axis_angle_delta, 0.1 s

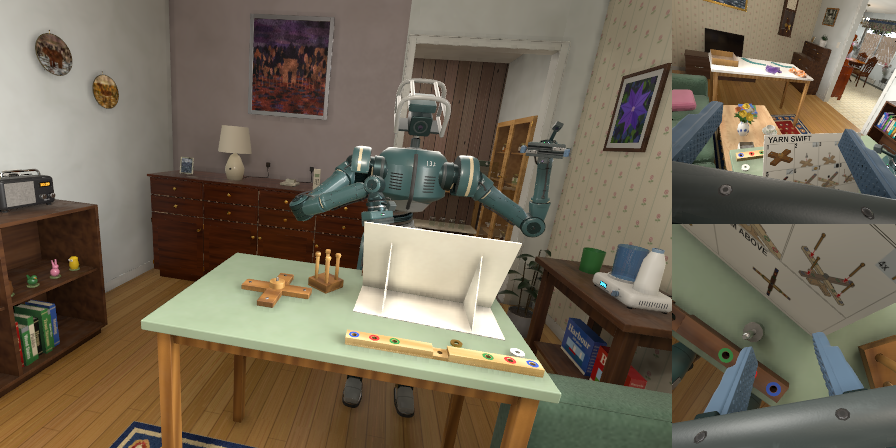R 376 -102 929, 18 20 -96, 73 -68 -1, 54. L 296 383 1288, 90 -44 -7, -44 -90 0, 110. Base. Camera 1486 -140 1264, -97 -10 -24, -13 99 9

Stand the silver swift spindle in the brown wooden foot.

right position: -2.0 3.2 -3.5; rotation: -0.59 0.60 -0.54 11.9
left position: 0.0 0.0 0.0; rotation: -0.11 -0.55 -0.82 0.1
base: 0.0 0.0 0.0
